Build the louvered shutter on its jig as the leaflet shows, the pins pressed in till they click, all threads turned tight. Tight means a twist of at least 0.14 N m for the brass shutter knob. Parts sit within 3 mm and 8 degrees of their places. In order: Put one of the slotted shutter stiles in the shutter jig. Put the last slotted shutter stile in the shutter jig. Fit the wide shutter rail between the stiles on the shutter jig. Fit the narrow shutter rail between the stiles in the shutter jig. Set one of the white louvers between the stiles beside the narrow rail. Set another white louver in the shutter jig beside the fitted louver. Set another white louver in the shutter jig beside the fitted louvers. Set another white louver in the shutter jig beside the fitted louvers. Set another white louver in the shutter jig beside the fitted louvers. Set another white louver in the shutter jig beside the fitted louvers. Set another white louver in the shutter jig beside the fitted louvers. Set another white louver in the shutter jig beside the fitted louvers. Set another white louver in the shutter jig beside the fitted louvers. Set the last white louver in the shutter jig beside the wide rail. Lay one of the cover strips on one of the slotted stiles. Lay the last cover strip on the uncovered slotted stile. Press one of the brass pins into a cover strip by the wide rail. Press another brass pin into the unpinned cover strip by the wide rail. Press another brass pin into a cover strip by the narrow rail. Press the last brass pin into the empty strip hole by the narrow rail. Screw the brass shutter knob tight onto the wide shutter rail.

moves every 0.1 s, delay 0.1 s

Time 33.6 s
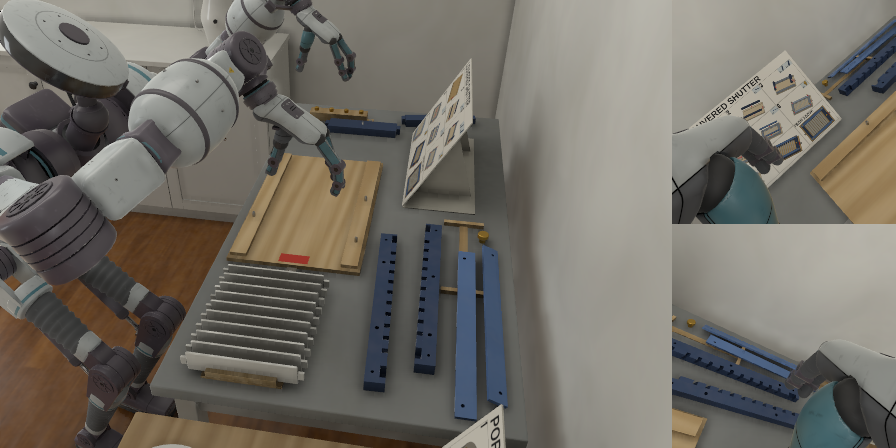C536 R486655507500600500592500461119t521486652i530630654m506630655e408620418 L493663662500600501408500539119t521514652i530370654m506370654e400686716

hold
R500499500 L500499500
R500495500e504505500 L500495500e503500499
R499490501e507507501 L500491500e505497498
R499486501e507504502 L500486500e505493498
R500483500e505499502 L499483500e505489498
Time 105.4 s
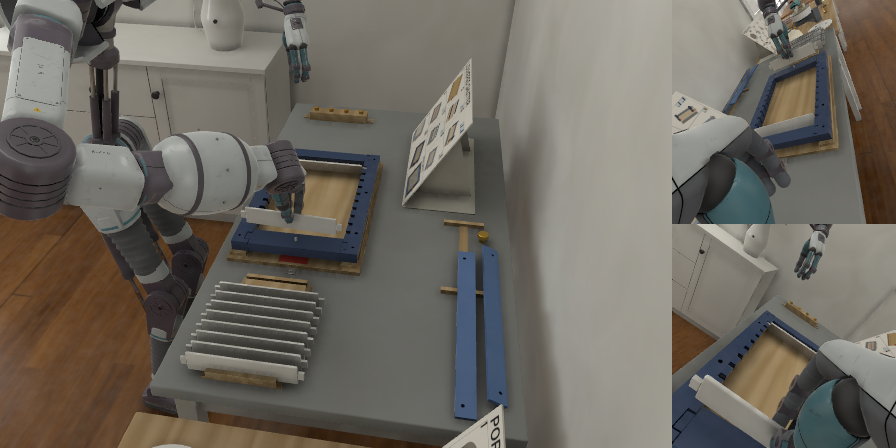C536 R476700543503599514516486598000t522546653i529567654m506566655e392613444 L472681703501600500470500595050t522477653i529407655m506407654e390564779

R515501566515500496500e531529518
R514502566515500497500e529534521
R514502566514500497500e528537525
R514502566513500496500e528538528
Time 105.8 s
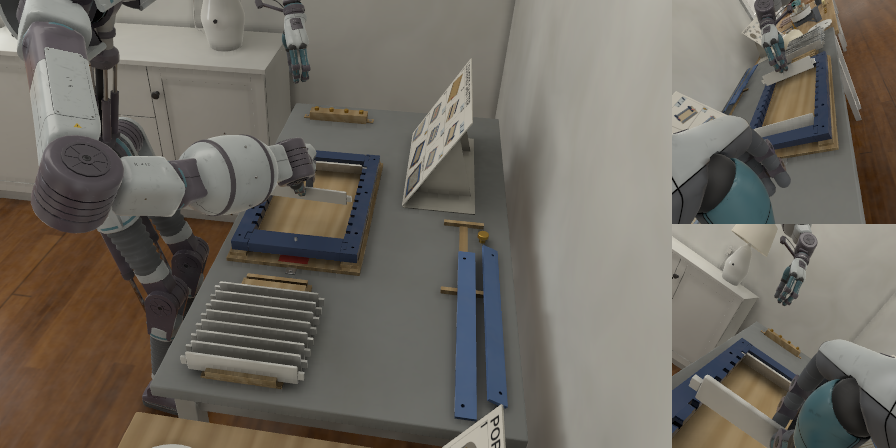C536 R481700568507595531515468594000t522546653i529567654m506566655e405625451 L472681703500600500470500595050t522477653i529407655m506407654e390565779

R514505566512500497500e529539532
R513508563510500498500t503527489m501489494e530535533
R513509558506500498500
R509515542503500499500
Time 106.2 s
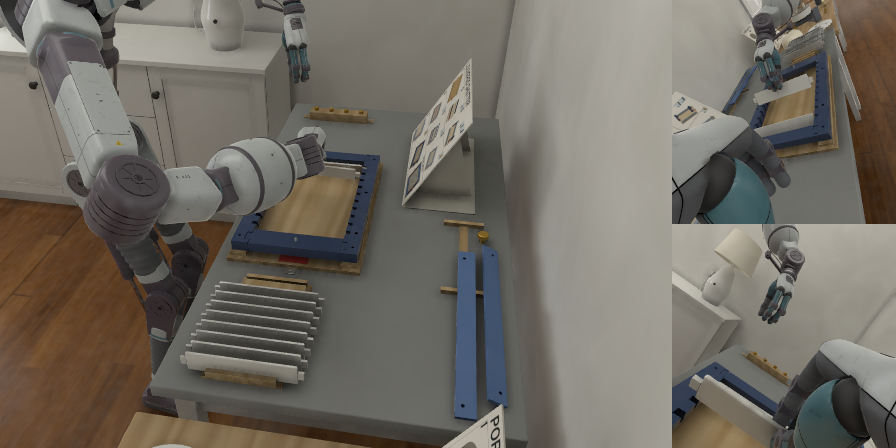C536 R487700595509588547513452587000t522546653i529567654m506566655e418639463 L472681703500600500470500595050t522477653i529407655m506407654e390565779

R506518526502501499500
R502513511501501499500
R500505503
hold
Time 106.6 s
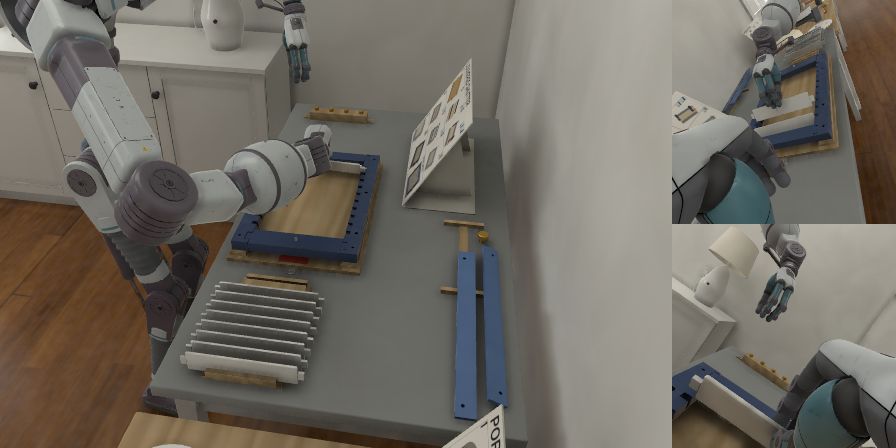C536 R491707611510586551513448585000t522546653i529567654m507566654e424647472 L472681703500600500470500595050t522477653i529407655m506407654e390565779

hold
hold
hold
R500502500501498500500
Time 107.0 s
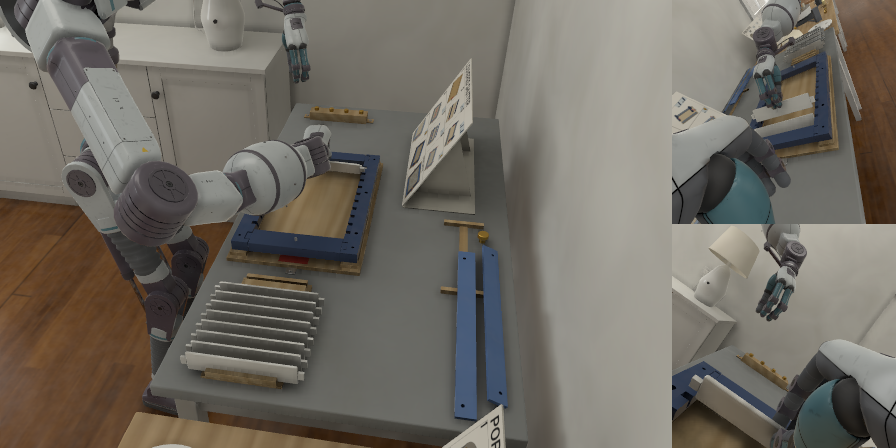C536 R491707611511586551512448585000t522546653i529567654m507566654e424647471 L472681703501600500470500595050t522477653i529407655m506407654e390565779

R500504501501496499500
R500507503
R501508504
R501510505
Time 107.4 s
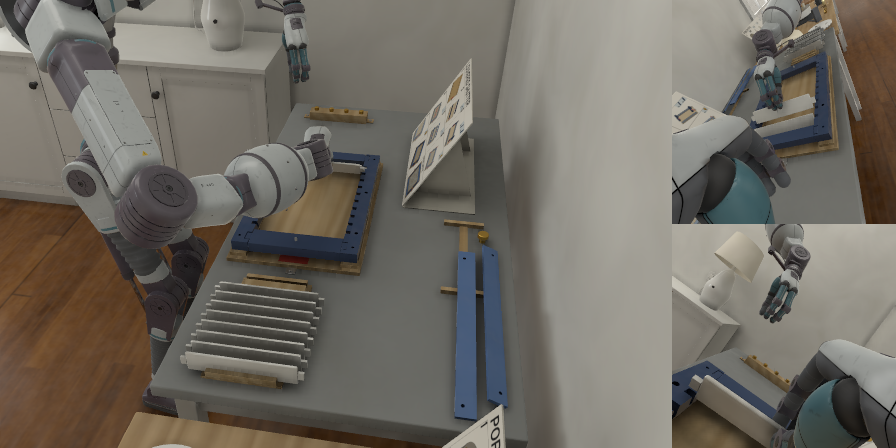C536 R491708612510585552509447585000t522546653i529567654m507566654e423650473 L472681703501600500470500595050t522477653i529407655m506407654e390565779

R501511506
R501512507e503507507
R501513507e503507508
R501511506e502506507
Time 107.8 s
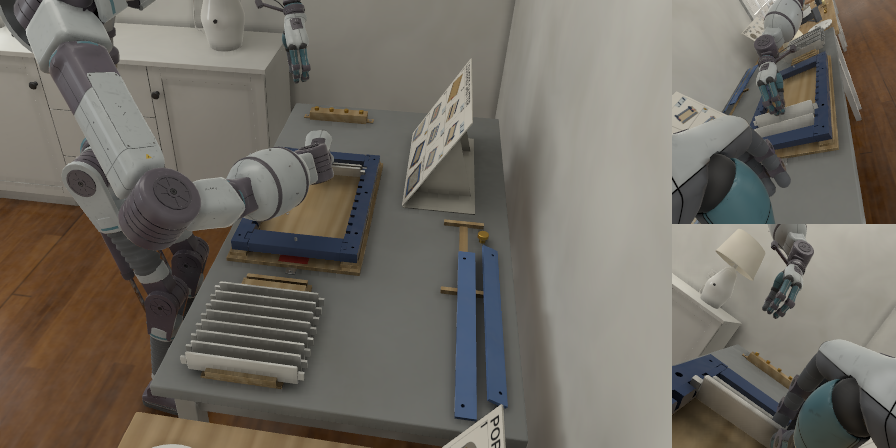C536 R492712614510585552509448585000t522546653i529567654m507566654e424653476 L472681703501600500470500595050t522477653i529407655m506407654e390565779

R501509505e501505506
R500505503e501503503
Re501501501
hold
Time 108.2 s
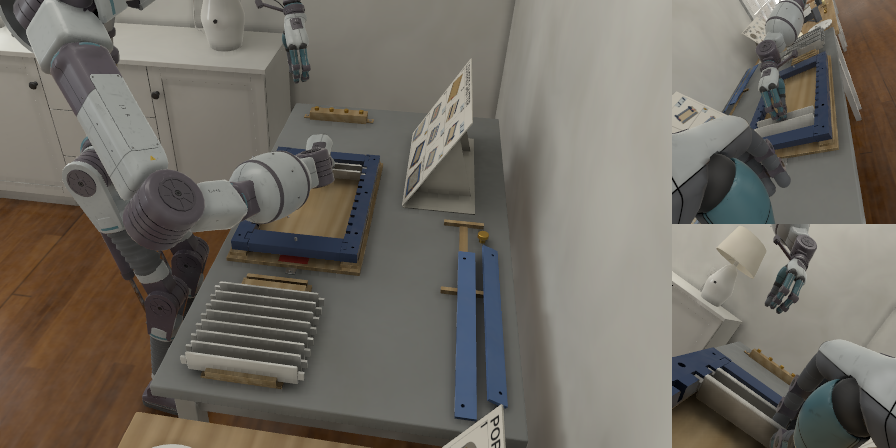C536 R492716616510585552509447585000t522546653i529567654m507566654e424655478 L472681703501600500470500595050t522477653i529407655m506407654e390565779

R500501500
Rt502520493i500487495m500491496
Rt500507498i500496499m500497499
R500500500t500499500i500501500m500501500
hold
R500500499i500501500
R500499499t500500499m500501500
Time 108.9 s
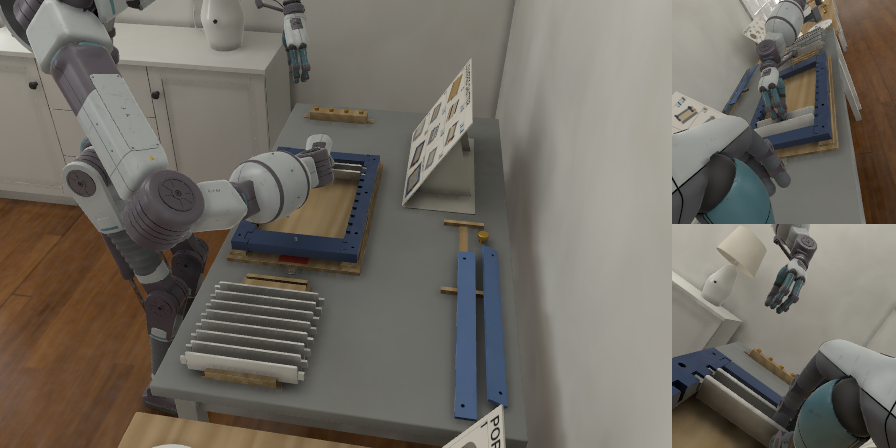C536 R492716616510585552509448585003t521544653i529569655m507568655e425655478 L472681703501600500470500595050t522477653i529407655m506407654e390565779

R500497498t500498500i500503500m500503500
R499488494t500496499i500504499m500504499
R498479488t500496500e497485486
R496475479t500499500i500503500m500504500e493481481
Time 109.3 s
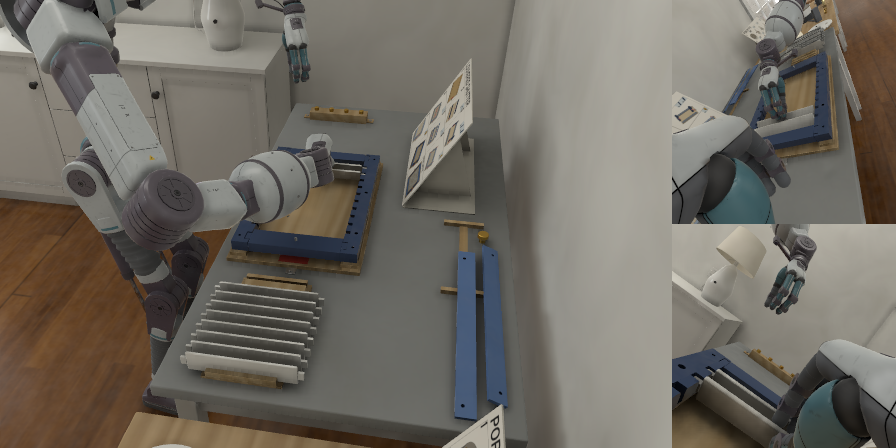C536 R492714615510585552509448585008t521542653i529571654m507570654e424654477 L472681703501600500470500595050t522477653i529407655m506407654e390565779

R493478471499500501500t500501501e487480476
R491483456497500501500t500501501i501501501m499502501e479476470
R488488442495500501500m499501500e472470465
R487492434492501502500
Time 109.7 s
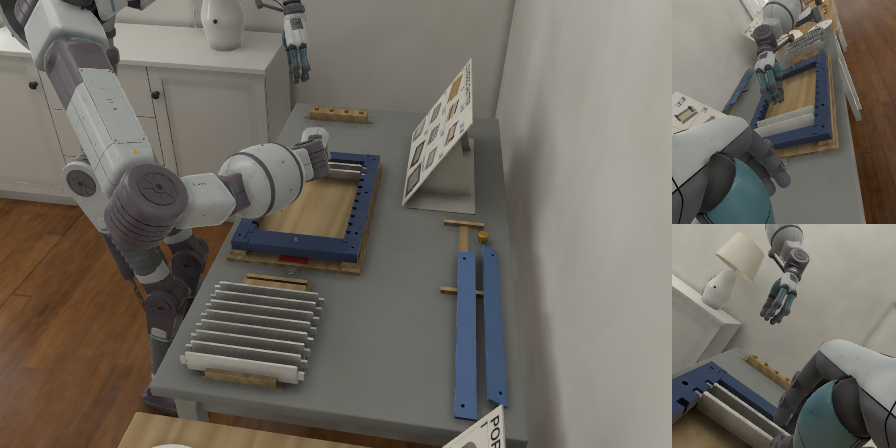C536 R489705603510586550510449586012t521541653i529574654m507574654e419645467 L472681703500600500470500595050t522477653i529407655m506407654e390565779

R485495433489501503500
R486498433487501503500e472461470
R487499433486501503500e472462474
R487500433486501503500e471465477
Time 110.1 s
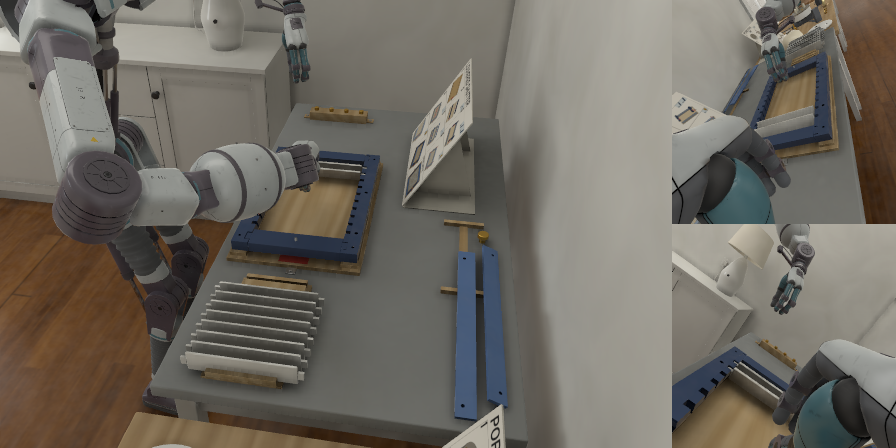C536 R483703575508592537512462592013t521541653i530574655m506574654e406630453 L472681702501600500470500595050t522477653i529407655m506407654e390565779

R486500433486501503500e470468480
R486500432486501503500e470470483
R487500432486501504500e471473486
R487500433486501504500e472475489
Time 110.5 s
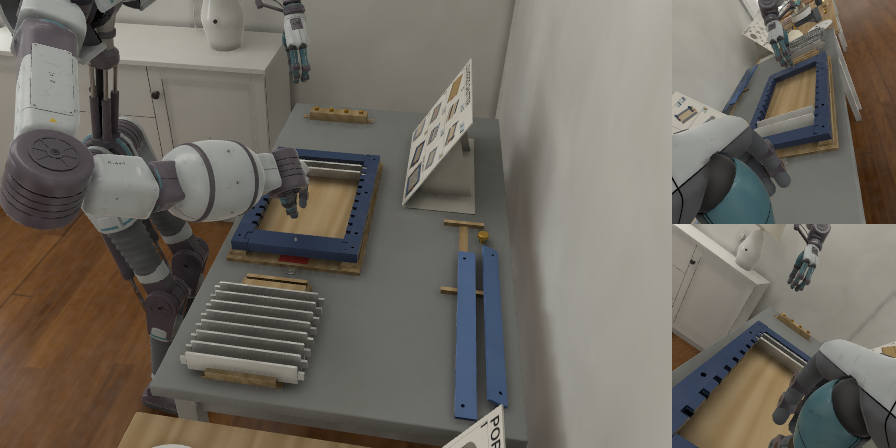C536 R477703547505598519515480597013t521541653i530574655m506574654e393616444 L472681703501600500470500595050t522477653i529407655m506407654e390565779

R486502433486501504500
R487502432487501503500
R486505433489500503500
R488508438493500502500
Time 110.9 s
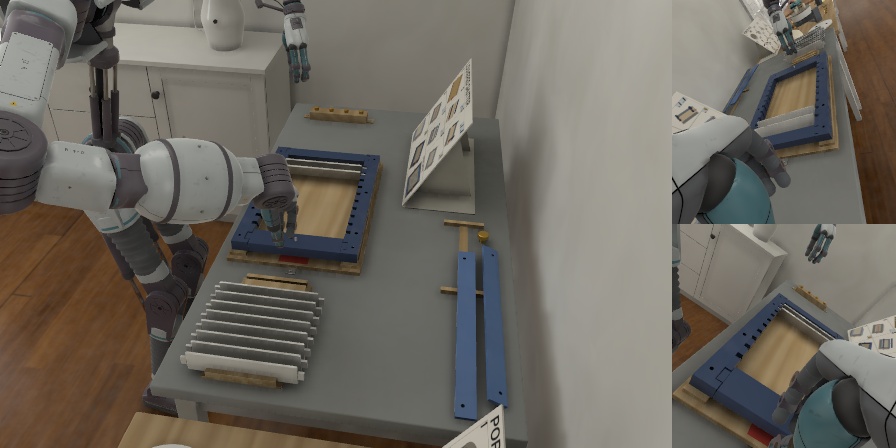C536 R470703519501600501517499598013t521541653i530574655m506574654e380607440 L472681703501600500470500595050t522477653i529407655m506407654e390565779

R490512447496500501500
R493518465
R497522483498500501500
R500526496e509506501
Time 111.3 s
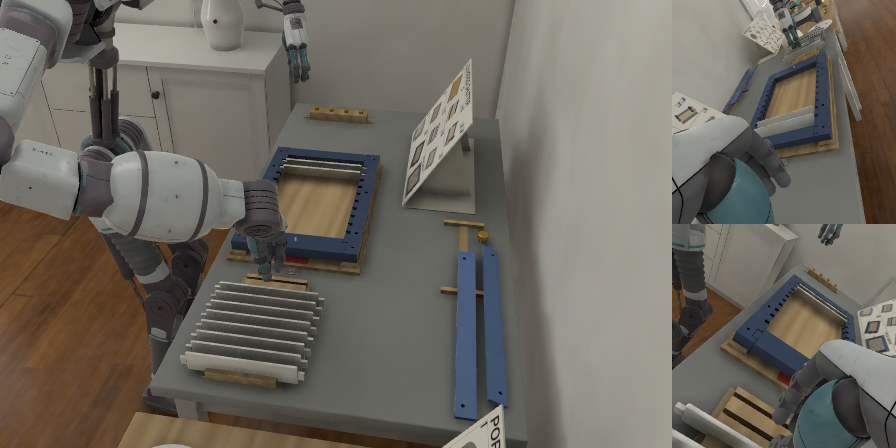C536 R465707498500600495518505598013t521541653i530574655m506574654e372604439 L472681702501600500470500595050t522477653i529407655m506407654e390565779

R501525500499500500500
R501516500
hold
R499500500
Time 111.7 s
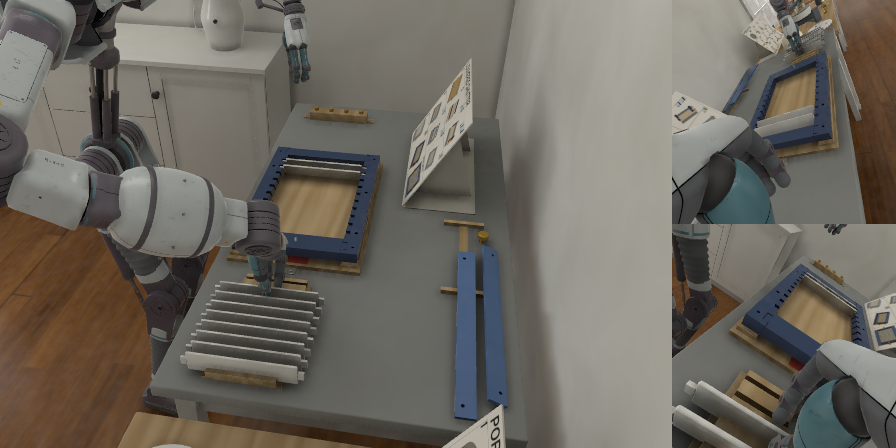C536 R466717496499600494517506598013t521541653i530574655m506574654e375607440 L472681703501600500470500595050t522477653i529407655m506407654e390564779

hold
hold
hold
hold
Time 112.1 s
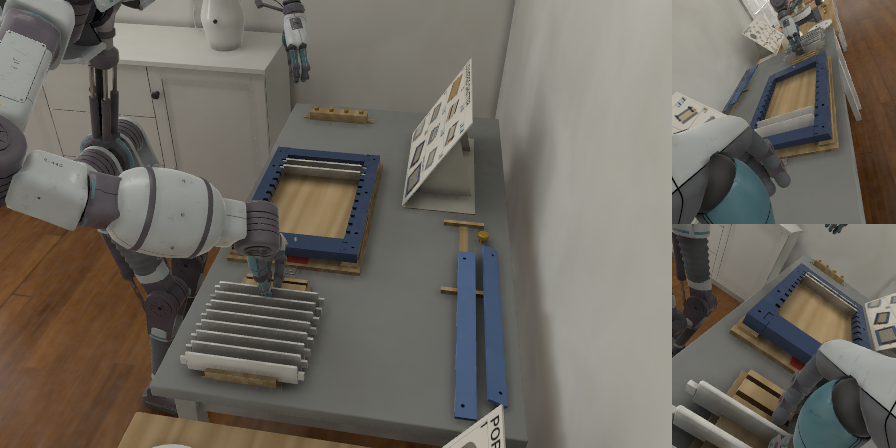C536 R465717496499600494517507598012t521541653i530574655m506574654e375607440 L472681703501600500470500595050t522477653i529407655m506407654e390564779

hold
Rt500504500i500496500m500497500
Rt500506500i500494500m500495500
Ri500494500
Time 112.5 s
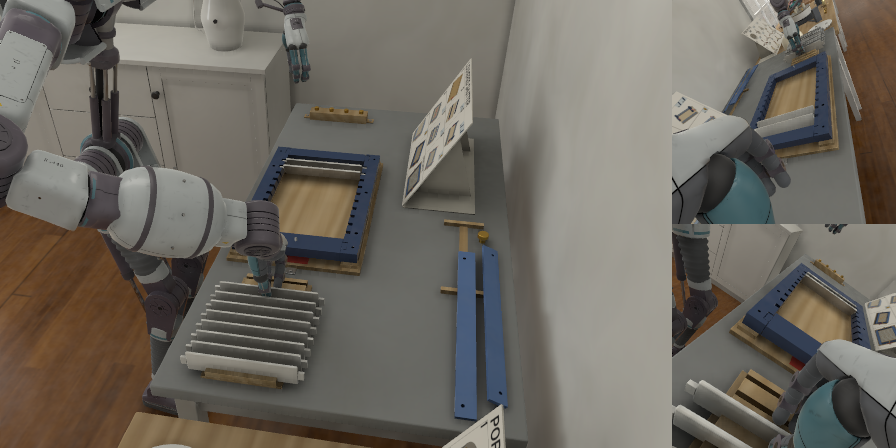C536 R465717496499600494517507598012t521541653i530574655m506574654e375607440 L472681703501600500470500595050t522477653i529407655m506407654e390564779

Rt500505500i500494500m500495500
Rt500500499i500499499m500495500
Rt500502499i500497499m500500499
Rt501513496i500492497m500498498
